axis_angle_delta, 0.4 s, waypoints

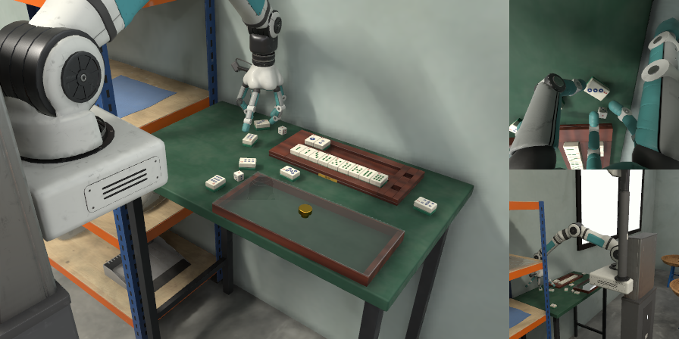R 699 181 43, 0 0 -100, 62 -78 0, 51, tips 0 -34 147, 111 -36 131, 20 27 146, -20 27 146, -113 -36 129. Base. Camera -209 -632 612, 63 58 -52, 68 -73 1

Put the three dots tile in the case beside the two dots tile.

position: 0.0 0.0 -2.1; rotation: 0.56 -0.12 0.82 0.1; gripper: 5.1; thumb: 0.0 0.0 0.0; index: 0.2 -0.1 -0.2; middle: 0.0 0.0 0.0; ring: 0.0 0.0 0.0; little: 0.0 0.0 0.0
